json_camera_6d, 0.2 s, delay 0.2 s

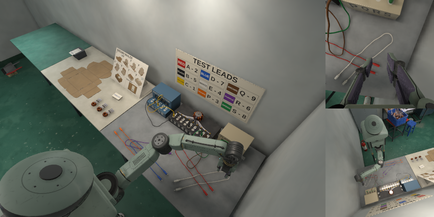R 332 345 969, 6 63 77, 85 37 -37, 36. Base. Camera 1122, -4 -64 -77
{"arm": {"position": [0.332, 0.345, 0.969], "rotation": [0.521, -0.681, 0.515, 0.851, 0.374, -0.368], "gripper": 0.036}, "base": [0.000, 0.000, 0.000]}

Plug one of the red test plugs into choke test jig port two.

{"arm": {"position": [0.293, 0.375, 0.936], "rotation": [-0.103, -0.760, 0.642, 0.994, -0.108, 0.032], "gripper": 0.036}, "base": [0.000, 0.000, 0.000]}
